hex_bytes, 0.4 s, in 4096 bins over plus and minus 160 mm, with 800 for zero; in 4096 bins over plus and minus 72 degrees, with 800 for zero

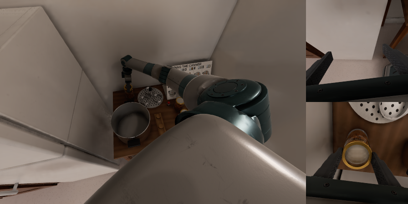R -216 743 659, -15 99 -3, 19 0 -98, 71. L -451 714 -146, -24 75 62, 94 0 35, 128. Base. Head -44 56. Camera 1635, 0 83 56, 100 0 0

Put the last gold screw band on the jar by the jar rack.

7F480086F8018DB8008587FF7FB803800800800000800800800800800
